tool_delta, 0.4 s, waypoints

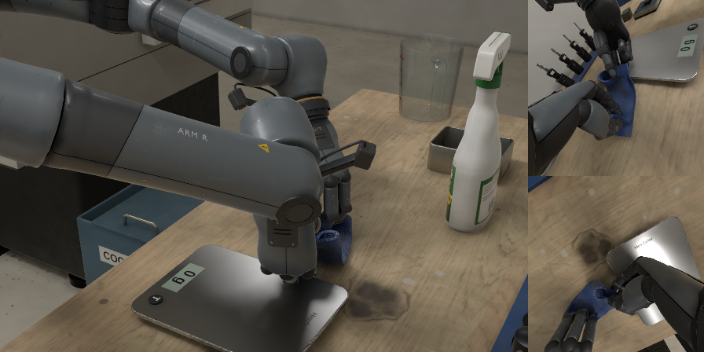R 47 486 759, 14 53 83, -8 85 -53, 2, tips 17 38 123, 24 57 124, 6 57 124, -14 43 57. L 60 506 859, -2 100 5, -38 -6 92, 0, tips 17 -41 121, 25 -58 123, 6 -57 124, -13 -55 121. Camera 536, 0 45 89, 100 1 0

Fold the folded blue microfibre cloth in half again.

R500500500500500500498t500505498i500497499m500498499r500500500 L500511501500500499518t500513503i501492501m500492501r499489500
